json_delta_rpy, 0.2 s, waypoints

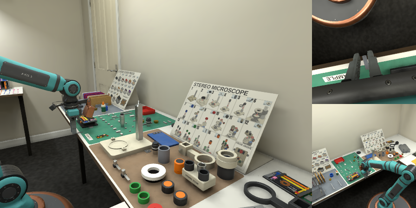R 330 -158 799, -1 1 -100, 68 73 0, 18. Base. Camera -507 -795 1182, 94 22 -24, 23 -97 0

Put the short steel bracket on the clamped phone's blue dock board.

{"arm": {"position": {"x": 0.4, "y": -0.4, "z": -7.1}, "rotation": {"roll": 0.0, "pitch": -0.1, "yaw": 0.0}}, "base": {"forward": -0.1, "left": 0.0, "turn_left": 0.0}}
